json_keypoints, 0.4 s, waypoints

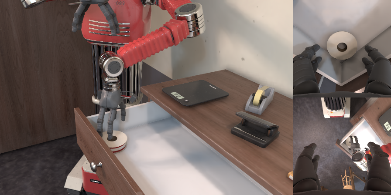R 463 93 1074, 0 0 -100, 0 100 0, 126, tips 18 -74 147, 18 74 147, -18 74 147, -18 -74 147. L 564 186 754, 1 0 -100, 100 -1 1, 115, tips 19 66 147, 18 -65 147, -18 -66 147, -18 66 147. Camera 1412 528 1314, -87 -22 -44, -26 96 3
{"right": {"points": [462.9, 93.4, 1193.8, 462.7, 20.3, 1073.8, 462.4, 166.4, 1073.8], "thumb": [18.4, -73.8, 146.7], "index": [18.4, 73.6, 146.7], "middle": [-18.4, 73.6, 146.7], "ring": [-18.4, -73.6, 146.7]}, "left": {"points": [563.7, 186.5, 873.8, 632.2, 185.4, 754.2, 496.7, 186.8, 753.4], "thumb": [18.5, 66.0, 147.0], "index": [18.4, -65.4, 146.8], "middle": [-18.4, -65.6, 146.9], "ring": [-18.4, 65.8, 146.5]}}

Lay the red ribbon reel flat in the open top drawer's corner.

{"right": {"points": [462.9, 93.7, 1193.7, 462.9, 20.6, 1073.7, 462.6, 166.7, 1073.7]}, "left": {"points": [565.1, 205.5, 966.4, 638.0, 206.1, 846.3, 491.9, 206.2, 846.5], "thumb": [18.5, 74.0, 147.0], "index": [18.4, -74.4, 146.8], "middle": [-18.4, -73.6, 146.9], "ring": [-18.4, 73.8, 146.5]}}
